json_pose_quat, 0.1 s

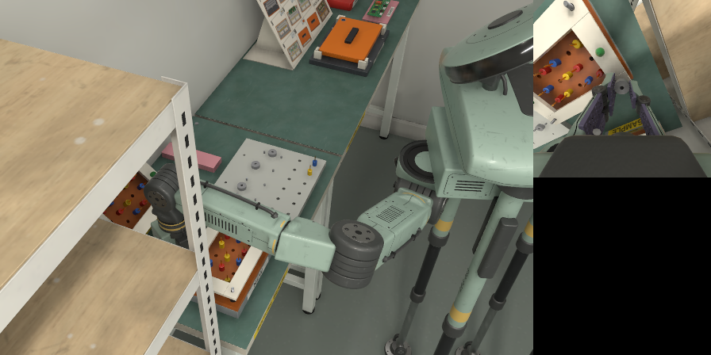R 748 177 89, 0 0 -100, 77 63 0, 22. Base. Camera 501 899 1094, 6 -71 -71, -100 -8 0
{"arm": {"position": [0.748, 0.177, 0.089], "rotation": [0.001, -0.428, -0.904, 0.002], "gripper": 0.022}, "base": [0.000, 0.000, 0.000]}

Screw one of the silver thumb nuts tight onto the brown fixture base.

{"arm": {"position": [0.748, 0.177, 0.083], "gripper": 0.000}}
